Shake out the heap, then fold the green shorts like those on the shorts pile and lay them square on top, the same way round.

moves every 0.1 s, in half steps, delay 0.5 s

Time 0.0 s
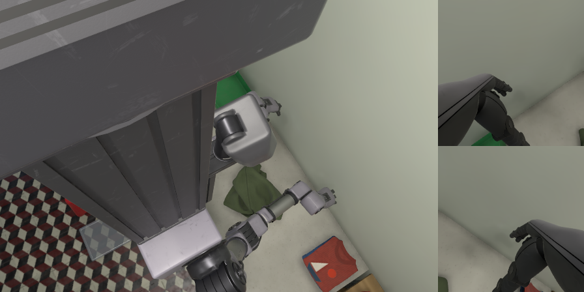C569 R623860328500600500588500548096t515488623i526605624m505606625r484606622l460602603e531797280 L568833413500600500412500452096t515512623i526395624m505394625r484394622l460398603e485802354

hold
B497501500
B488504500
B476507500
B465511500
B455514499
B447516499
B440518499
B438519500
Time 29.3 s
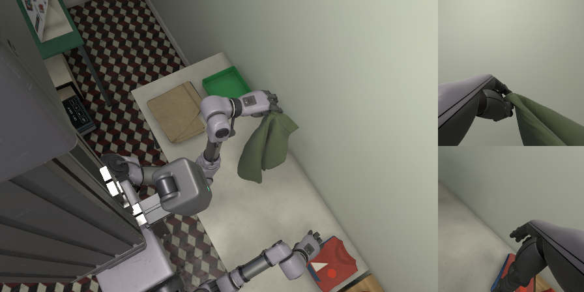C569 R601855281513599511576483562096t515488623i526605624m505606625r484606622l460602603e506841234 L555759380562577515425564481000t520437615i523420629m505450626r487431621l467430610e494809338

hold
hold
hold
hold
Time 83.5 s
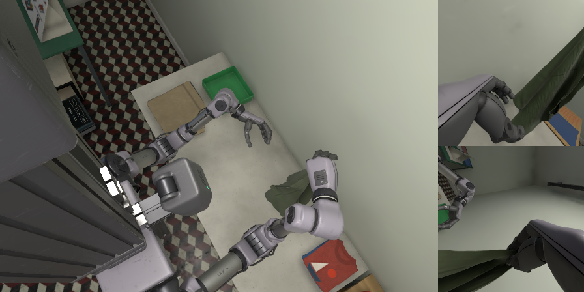C569 R586736328553562558458460581000t511543624i521550626m505554627r489547621l472548609e544788276 L554812372519546413402503480056t515489624i524417625m505418625r486417621l464417609e459825368

L518498453496498500500
hold
hold
hold
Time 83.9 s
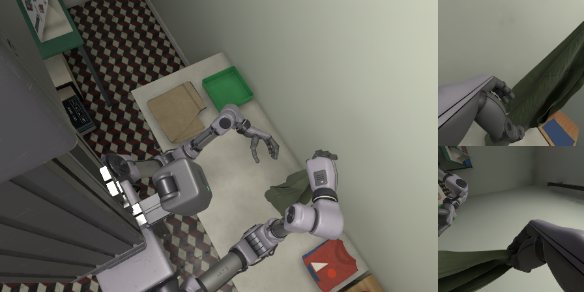C569 R586736328553562558458460581000t511543624i521550626m505554627r489547621l472548609e544788276 L561811356522541411403501476057t515489624i524417625m505418625r486417621l464416609e465830353

hold
L500500500
hold
hold
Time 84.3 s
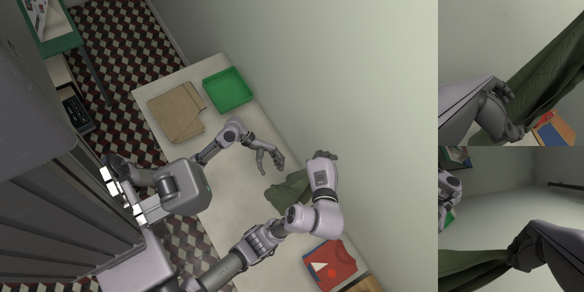C569 R586736328553562558458460581000t511543624i521550626m505554627r489547621l472548609e544788276 L564811345524538410403500474057t515489624i524417625m505418625r486417621l464416609e469832341

hold
hold
hold
hold
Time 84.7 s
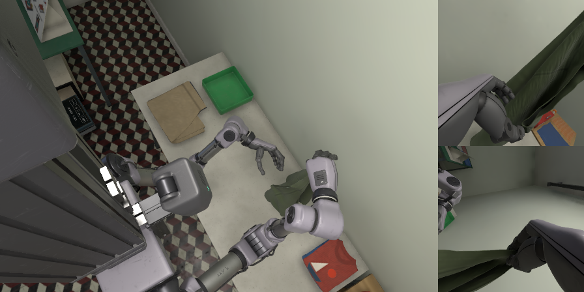C569 R586736328553562558458460581000t511543624i521550626m505554627r489547621l472548609e544788276 L564811346524538410403500474057t515489624i524417625m505418625r486417621l464416609e469832342

hold
hold
hold
L504506484497506501500
L508512468496510500500
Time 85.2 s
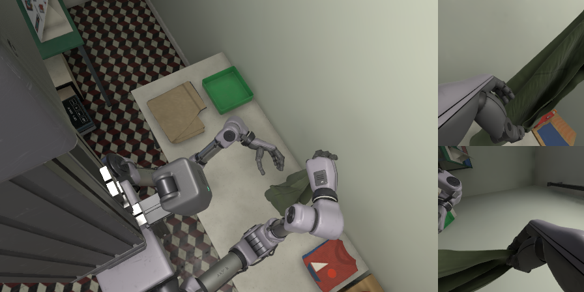C569 R586736328553562558458460581000t511543624i521550626m505554627r489547621l472548609e544788276 L564811346524538410403500474057t515489624i524417625m505418625r486417621l464416609e469832342

L511514463496512500500
L508514463497514501500
L508512463497514501500
L511512463496512500500
L511512463496512500500
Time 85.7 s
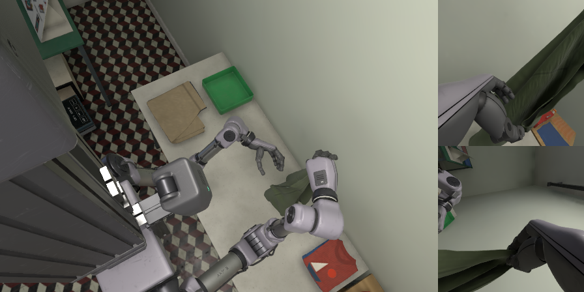C569 R586736328553562558458460581000t511543624i521550626m505554627r489547621l472548609e544788276 L564812344522537410403500476057t515489624i524417625m505418625r486417621l464416609e469831341

L508512463497514501500
L508514463497514501500
L509514466496512500500
L505508478
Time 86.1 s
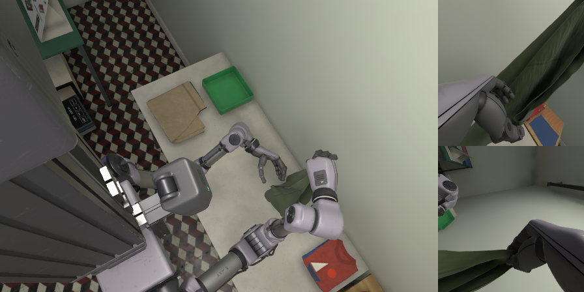C569 R586736328553562558458460581000t511543624i521550626m505554627r489547621l472548609e544788276 L566814336513535407401499485057t515489624i524417625m505418625r486417621l464416609e472831337

L502502492500502500500
hold
hold
hold
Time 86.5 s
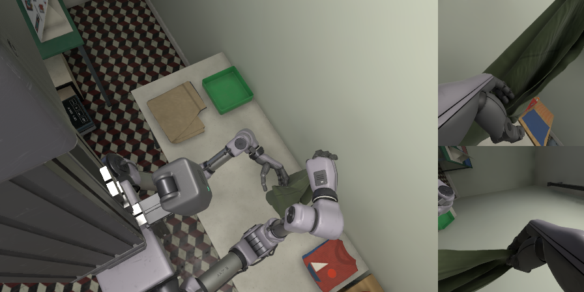C569 R586736328553562558458460581000t511543624i521550626m505554627r489547621l472548609e544788276 L567817328504532405400498495057t515489624i524417625m505418625r486417621l464416609e475829333

hold
hold
hold
hold
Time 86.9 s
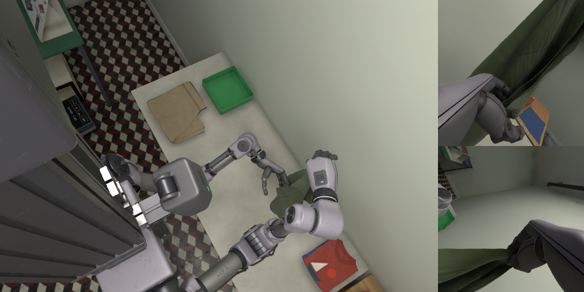C569 R586736328553562558458460581000t511543624i521550626m505554627r489547621l472548609e544788276 L568818325501531405400498498057t515489624i524417625m505418625r486417621l464416609e476829331

Lt500497500i500503500m500503500r500503500l501504500
Lt500495500i500505500m500505500r500505500l501506500
Lt500495500m500505500r500505500l501506500
Lt500496500i500505500m500505500r500505500l501506500
